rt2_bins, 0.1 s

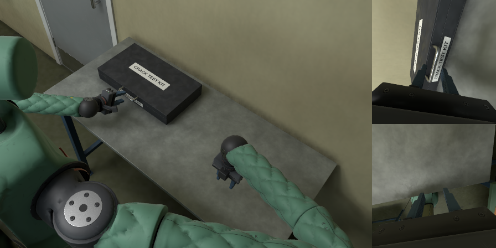R 548 -320 200, -1 1 -100, 0 -100 -1, 46. L 653 345 74, 90 1 -43, -43 0 -90, 36. Base. Camera -34 -569 1317, 49 37 -79, 64 -77 3

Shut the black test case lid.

0 128 128 128 128 128 128 149 119 128 135 128 128 128 172 128 128 128
